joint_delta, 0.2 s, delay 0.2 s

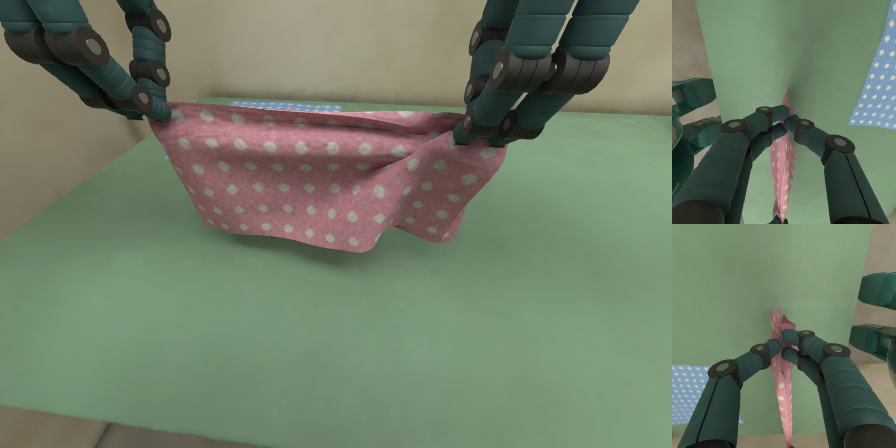R joints 99 50 -82 116 -83 81 86, 366 -72 173, 0 0 -100, -100 -1 0, 0, tips 0 -11 145, 12 5 146, -12 4 147. L joints 99 69 -87 124 -81 77 73, 365 179 178, -1 0 -100, 100 0 -1, 0, tips 0 9 146, 12 -2 146, -12 -3 147. Torso joints 484. Base. Head 7 46. Camera 188 10 242, 69 8 -72, 12 -99 0

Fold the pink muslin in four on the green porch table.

R500499500499500500501501t500520490i500484492m500483491 L500501500500500500499500t500486494i500510496m500511495 B500440501
